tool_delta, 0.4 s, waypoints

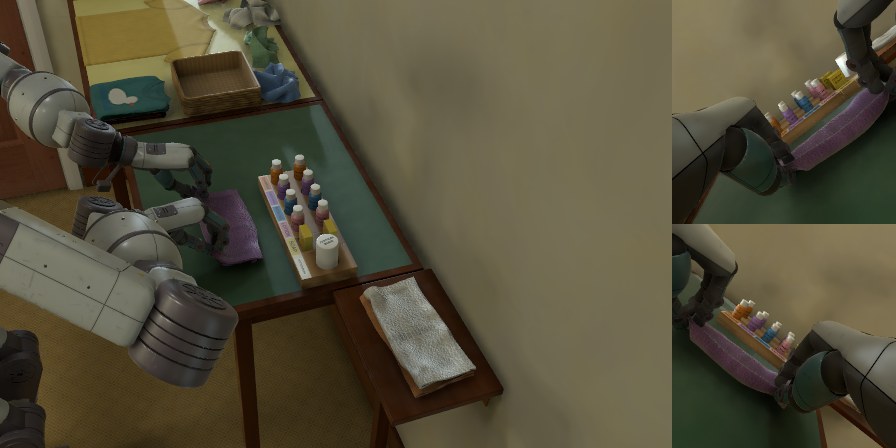R -224 1075 1089, 43 89 15, 79 -45 43, 0, tips 21 52 153, 30 72 156, 6 72 153. L -271 1085 1269, 43 89 15, -88 45 -16, 0, tips 23 -45 154, 30 -67 156, 6 -64 154. Base. Camera 1134, 2 68 73, 100 -3 0

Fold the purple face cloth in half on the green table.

R504468504509501500500t502518493i499484494m500499499 L504527501490501500499t501480493i498514494m500505497 B500500500
